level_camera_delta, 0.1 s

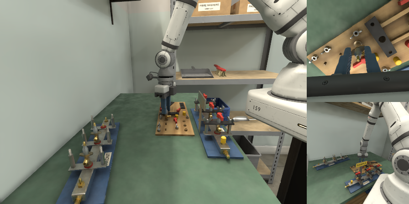R 49 264 679, 0 100 0, 54 0 84, 24. Base. Camera 320, -1 31 95, 100 3 0

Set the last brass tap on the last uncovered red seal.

R500500500500499500476 B500500500
